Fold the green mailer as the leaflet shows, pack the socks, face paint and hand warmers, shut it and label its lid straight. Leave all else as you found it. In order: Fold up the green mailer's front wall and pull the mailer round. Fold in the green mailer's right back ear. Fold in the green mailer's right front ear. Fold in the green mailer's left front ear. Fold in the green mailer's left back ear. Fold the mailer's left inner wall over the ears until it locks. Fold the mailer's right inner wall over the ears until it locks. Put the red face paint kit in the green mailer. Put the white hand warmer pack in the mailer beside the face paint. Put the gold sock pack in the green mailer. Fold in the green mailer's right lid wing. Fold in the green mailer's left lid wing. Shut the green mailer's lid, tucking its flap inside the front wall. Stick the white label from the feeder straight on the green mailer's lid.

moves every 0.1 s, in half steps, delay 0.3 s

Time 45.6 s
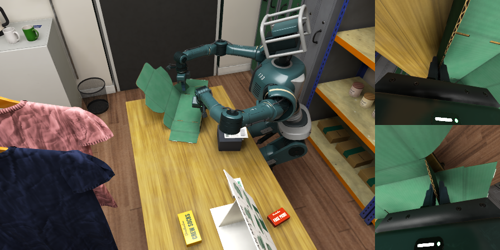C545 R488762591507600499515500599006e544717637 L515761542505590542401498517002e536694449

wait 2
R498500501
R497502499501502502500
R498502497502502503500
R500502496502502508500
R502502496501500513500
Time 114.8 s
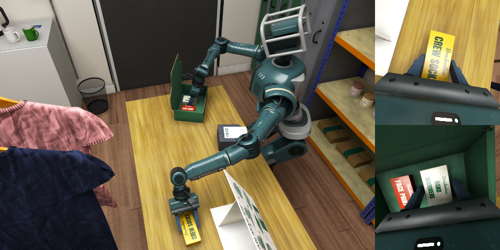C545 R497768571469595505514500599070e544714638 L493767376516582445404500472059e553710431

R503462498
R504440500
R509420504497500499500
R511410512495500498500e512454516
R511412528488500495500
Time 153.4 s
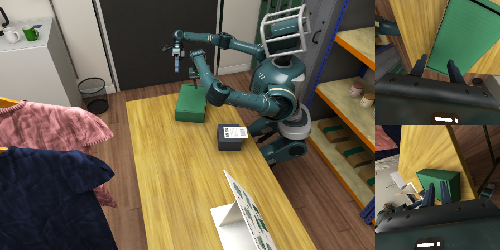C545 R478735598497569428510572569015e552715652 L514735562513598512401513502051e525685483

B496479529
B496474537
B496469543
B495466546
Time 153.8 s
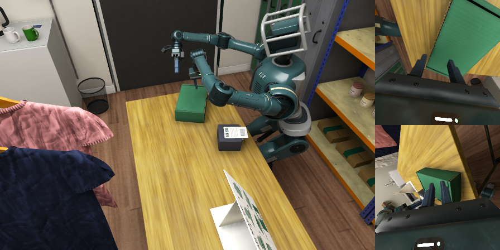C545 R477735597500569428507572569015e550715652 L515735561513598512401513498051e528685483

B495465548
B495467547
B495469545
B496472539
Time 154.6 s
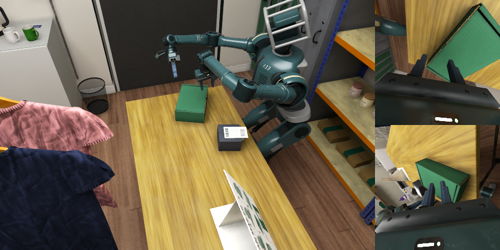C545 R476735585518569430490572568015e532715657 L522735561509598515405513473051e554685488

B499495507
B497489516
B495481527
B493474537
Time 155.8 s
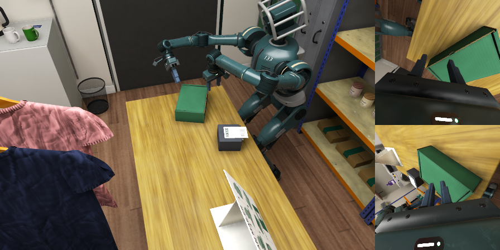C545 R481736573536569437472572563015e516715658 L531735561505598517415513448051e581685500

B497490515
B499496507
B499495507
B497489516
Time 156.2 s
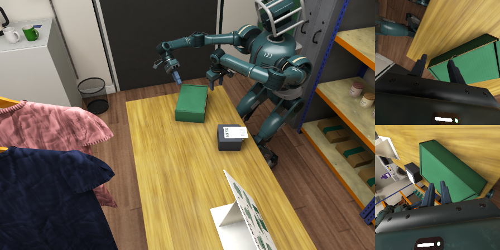C545 R483735570541569441466572560015e509715657 L534735562503598517420513441051e590685506

B495481527
B493474536
B492469543
B491466547
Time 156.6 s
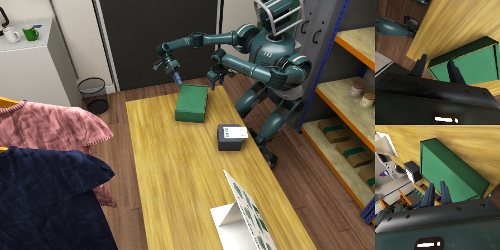C545 R484736568544569442464572559015e507715656 L535735562503598518423513438051e593685508

B492465549
B492466548
B492468544
B493472539
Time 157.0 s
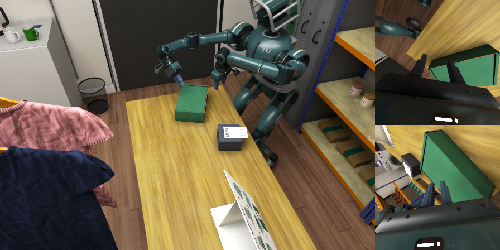C545 R488736564551569448457572554015e500715654 L539735565500598518431513429051e603685518

B494478532
B496484524
B498491513
hold
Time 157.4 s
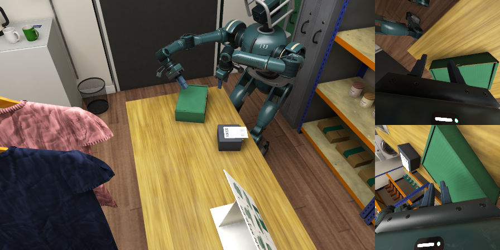C545 R492735560557569455450572548015e493715651 L543735568498598518441513421051e613685530

hold
hold
hold
hold
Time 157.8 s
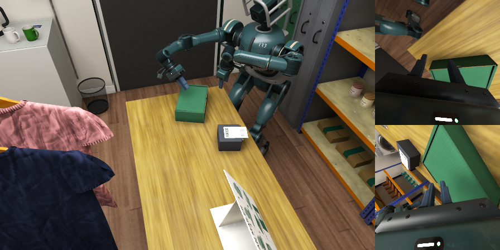C545 R493736559558569457449572546015e490715650 L544735568498598518443513419051e616685534

R499500503501504502485 L503500494503496501481
R499498507504512502500 L507500484508490502500
R502496515506520506500 L514500472514484504500
R502496520508526509500 L519500461516478505500
R499496523509532508500 L522500453520474507500
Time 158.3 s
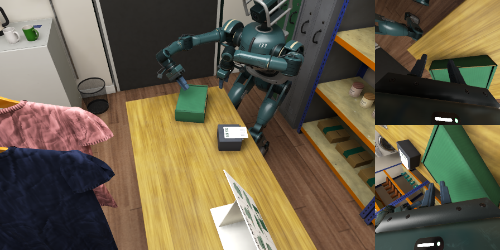C545 R493736559557569457449572547010e490715650 L544735568497598518444514418049e616685533

R500496525509534508500 L522500450522472506500
R502494524509534508500 L522502450522472506500
R502494524510534510500 L522500450522472506500
R499496523510534510500 L524500449522472506500
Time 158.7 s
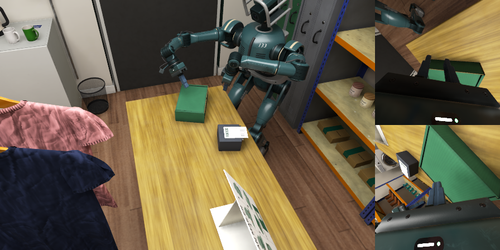C545 R493735563545575451455566560000e487714660 L548735560490595529456522413032e626690528

R499496523509534508500e498470533 L522500450522472506500
R500496525509536508500e500468528 L522502450522472506500
R500494525510536510500e500476521 L523500452520472507500
R500494525510534510500e501482513 L525500451520470507500
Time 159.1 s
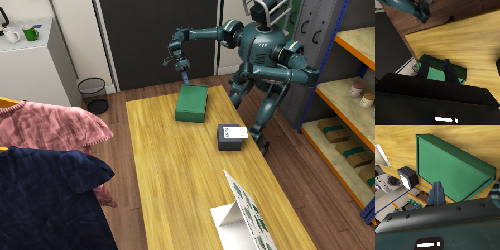C545 R494734568526581448467558574000e485710669 L552735550478589541474535410032e638696524

R502496524510534510500e502478508 L525500451523472508500
R500496525511534507500e503478505 L524502449523472508500
R500494525509534508500e504476502 L522500450522472506500
R499496523509534508500e505474497 L522500450522472506500
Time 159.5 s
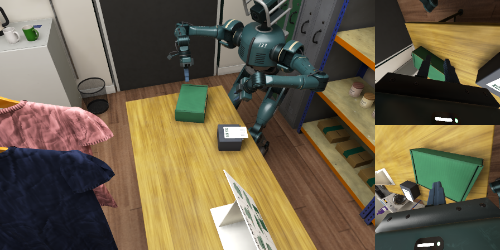C545 R494733573507586449484551585000e485705674 L557735539465580548491548413032e650701523

R502496520509530508500e505478493 L522500450522472506500
R502498515508522507500 L522502450522472506500
R501498511505516504500 L523502452522472506500
L523500452520470507500
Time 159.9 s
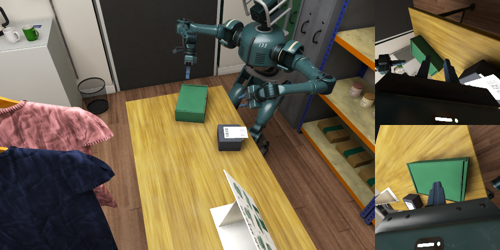C545 R494732578489589456503544590000e486700675 L562735529450569552505562422032e660706524

R499500503 L523500452520470507500
L522500450522472506500
R500500500 L522500450522472506500
L522500450523472508500
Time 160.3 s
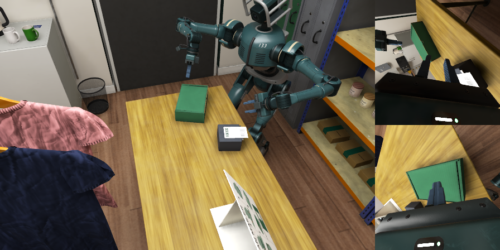C545 R494732581480590462513541590000e486698674 L567735518436558550517575436032e668710526

L525500451523472508500
L523502452522472506500
L523502452520472507500e523502512
L523500452520472507500
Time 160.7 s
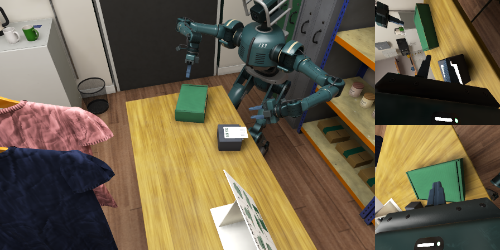C545 R494732581481590462513541590000e486698674 L572734508423547544525585453032e674713528

L523500452522470506500
L522500453522472506500
L519500457519476505500
L516500468514482504500
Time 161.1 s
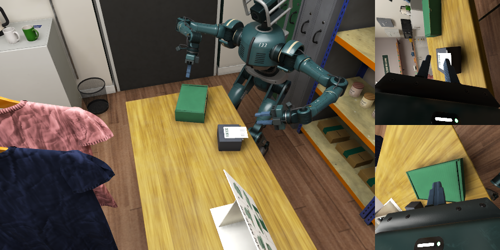C545 R494732581481590462513541590000e486697674 L577734497413536534528592473032e679714530

L510500478509488504500
L506500490504494502500
hold
hold
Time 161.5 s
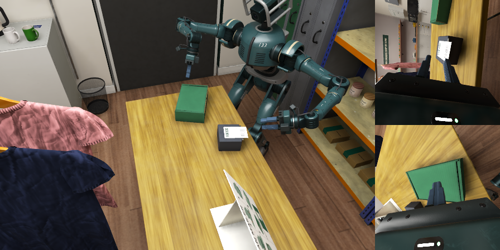C545 R494732581481590462513541590000e486697674 L581734489407529523528596491032e682715532

L498500501
hold
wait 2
L498498501
hold
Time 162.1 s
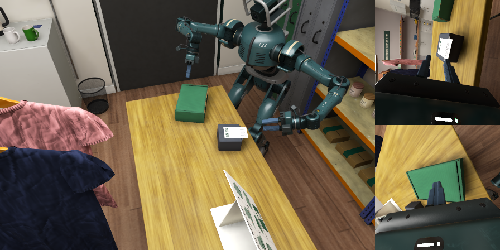C545 R494732581481590462513541590000e486697674 L581734487406527521527596494032e683715532

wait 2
L496508500502500503500
L490518503503500510500
L482532505505500520500
L475544509506500527500
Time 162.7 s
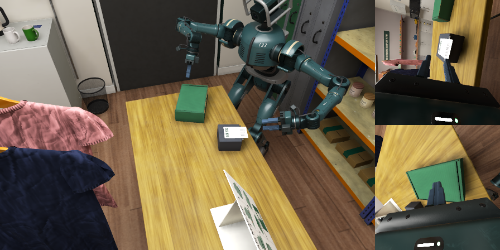C545 R494732581481590462513541590000e486697674 L581734487406527521527596494032e683715532

L469552511507502528500
L463552512505502525500
L457544513503502517500
L454530512501500511500e465518488
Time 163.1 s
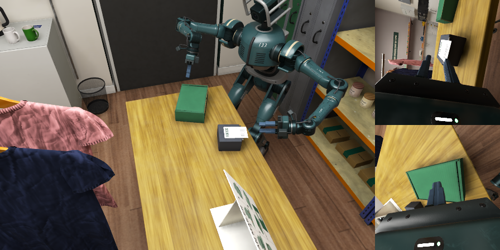C545 R494732581481590462513541590000e486697674 L578740489403514522514599497032e681719531

L456516511
L461506508
L471500505
L481500504
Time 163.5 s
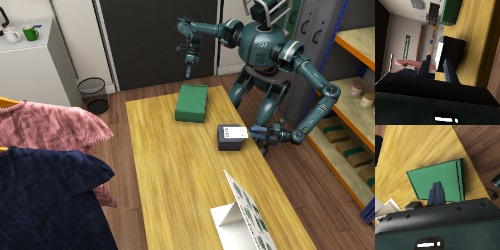C545 R494732581481590462513541590000e486697674 L569749491403500523500600500032e673725528

hold
L498500501
hold
hold
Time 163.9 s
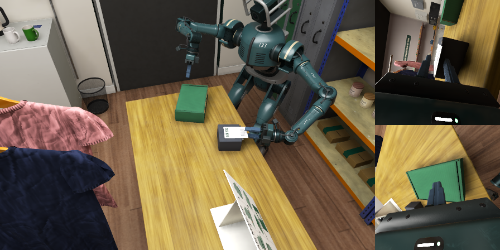C545 R494732581481590462513541590000e486697674 L562750492403500523500600500032e669726527

L500500500500500500468
hold
hold
hold
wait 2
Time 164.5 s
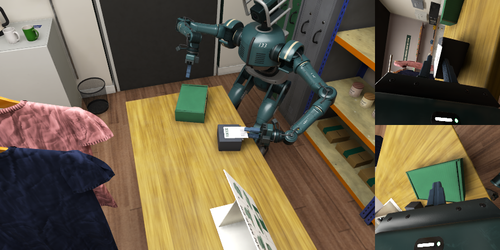C545 R494732581481590462513541590000e486697674 L562750492403500523500600500023e669726527

hold
hold
hold
L502490499
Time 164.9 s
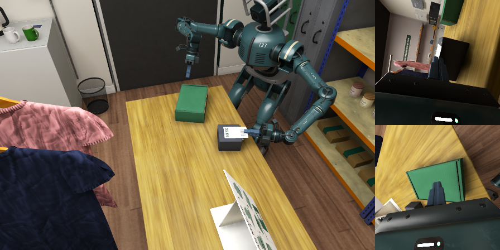C545 R494732581481590462513541590000e486697674 L562750492403500523500600500000e669726527

L504478500
L511460503
L516446507
L502442524
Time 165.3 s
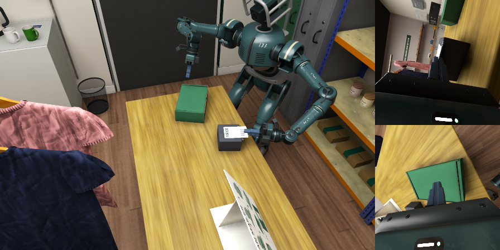C545 R494732581481590462513541590000e486697674 L562749492403500523500600500000e669726527

L485450543497502499500
L464464562497504499500
L447474576497504499500
L437482584499504498500
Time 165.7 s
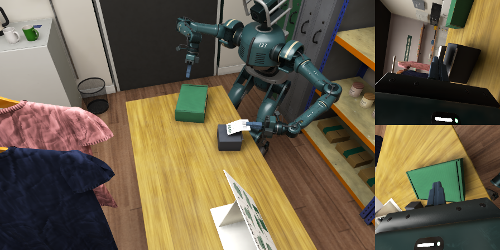C545 R494732581481590462513541590000e486697674 L563738496403500523500600500000e674722528

L436486585499504498500
L434492586498506497500e470492487
L434498586498506497500
L435502583500506496500
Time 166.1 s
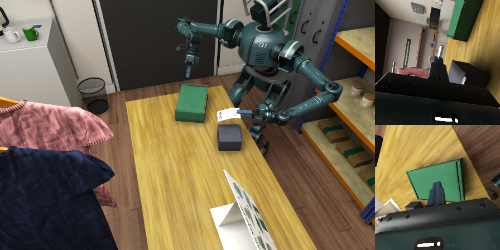C545 R494732581481590462513541590000e486697674 L552733512403502526501600498000e674721528

L435508583499504494500
L435510583501504493500
L434514586501506493500
L435518583501506493500
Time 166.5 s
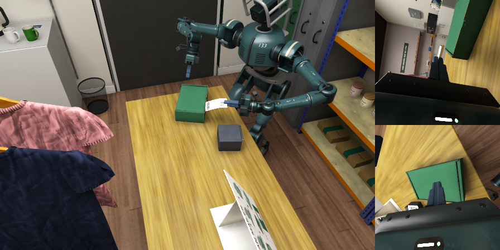C545 R494732581481590462513541590000e486698674 L538733530405505530504600497000e666720525

L435520580502506495500
L438520577502506495500
L442518572502504495500
L455514555502504495500
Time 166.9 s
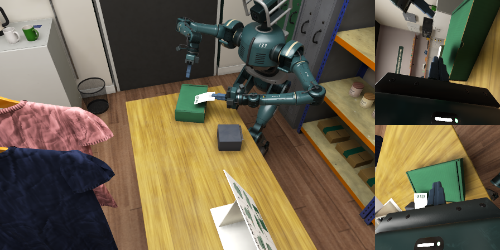C545 R494732581481590462513541590000e486698674 L524736548406510533510599497000e652720522

L472510536
L487504517
hold
hold
